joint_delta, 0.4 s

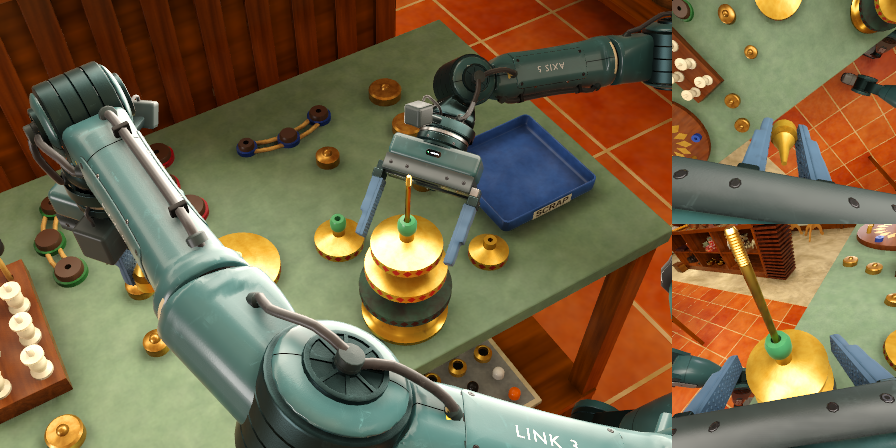R joints 49 42 -57 101 -72 58 -57, 440 -30 151, -6 86 -50, 100 7 0, 102. L joints 113 25 -112 55 114 -93 123, 592 224 295, -1 0 -100, -99 -11 1, 27. Torso joints 379. Base. Camera 195 504 891, 35 -54 -77, -87 -49 -5

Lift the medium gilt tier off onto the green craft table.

R500500500500500500500460 L500500500500500500500473 B500500500
